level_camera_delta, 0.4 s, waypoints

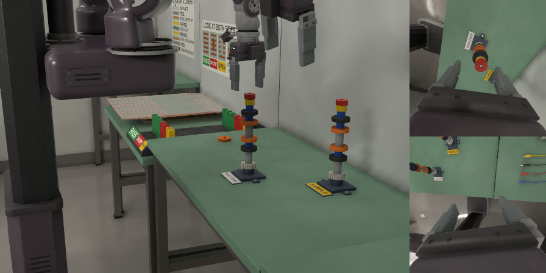R 156 105 964, 13 95 30, 51 19 -84, 94. L 122 259 1464, 1 100 0, 86 -1 50, 75. Base. Camera 543, 0 27 96, 100 1 0

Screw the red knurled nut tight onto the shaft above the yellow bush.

R499500499 L426482463500500501516 B500500500
